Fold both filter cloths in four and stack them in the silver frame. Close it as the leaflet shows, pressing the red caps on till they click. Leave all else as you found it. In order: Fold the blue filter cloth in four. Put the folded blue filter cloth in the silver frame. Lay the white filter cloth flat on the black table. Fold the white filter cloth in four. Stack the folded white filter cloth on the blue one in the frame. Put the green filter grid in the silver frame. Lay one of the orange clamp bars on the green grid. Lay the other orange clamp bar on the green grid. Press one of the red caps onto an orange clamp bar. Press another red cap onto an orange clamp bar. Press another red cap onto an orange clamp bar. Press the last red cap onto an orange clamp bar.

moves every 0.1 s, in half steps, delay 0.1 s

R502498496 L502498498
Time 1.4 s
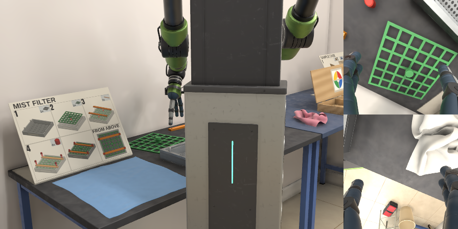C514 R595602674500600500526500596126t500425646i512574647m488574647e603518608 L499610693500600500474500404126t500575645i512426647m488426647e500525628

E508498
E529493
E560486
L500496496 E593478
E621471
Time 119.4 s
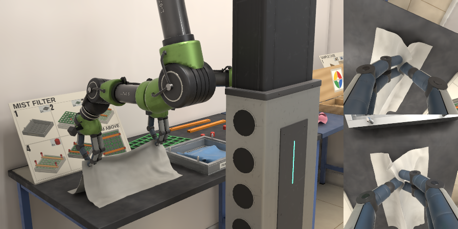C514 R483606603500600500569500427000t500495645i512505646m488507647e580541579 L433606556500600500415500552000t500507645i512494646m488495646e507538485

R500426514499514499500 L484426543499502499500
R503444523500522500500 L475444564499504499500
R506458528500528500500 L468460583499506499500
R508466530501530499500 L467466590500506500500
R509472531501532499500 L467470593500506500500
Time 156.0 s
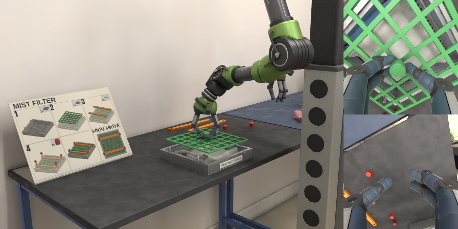C514 R617598726499600500541500409029t500476645i512522647m488522647e674528641 L528615638500600500400500503014t500514644i512483646m488483646e588531568

hold
hold
L499500501
L497500500
Lt500481492i500519492
hold
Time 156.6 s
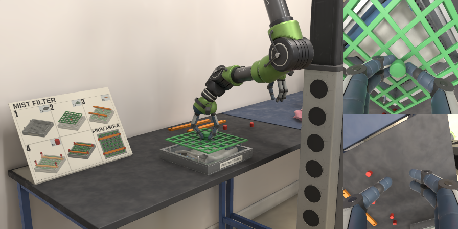C514 R617598726499600500541500409029t500476645i512522647m488522647e674528641 L528615638500600500400500503014t500514644i512483646m488483646e588531568

hold
L500510500
L499530499500502497500
L497548497498502496500
L499556499
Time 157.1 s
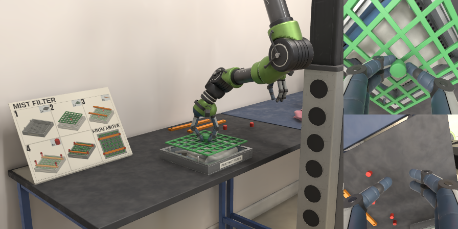C514 R617598726499600500541500409029t500476645i512522647m488522647e674528641 L528617638500600500400500504014t500514644i512483646m488483646e588532569

L500548500
L500532500
L500518500
L499506499t500478489i500515494m500515494
L499504499
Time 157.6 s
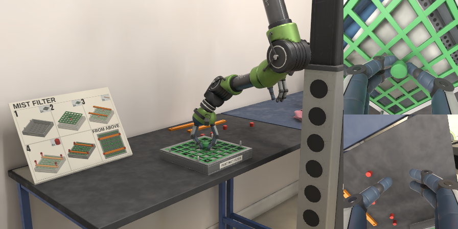C514 R618598726499600500541500409029t500476645i512522647m488522647e674528641 L528625638502600499400502504012t500515644i512485644m488486644e587533573

L499502499
hold
hold
hold
L500500500500500500500
hold
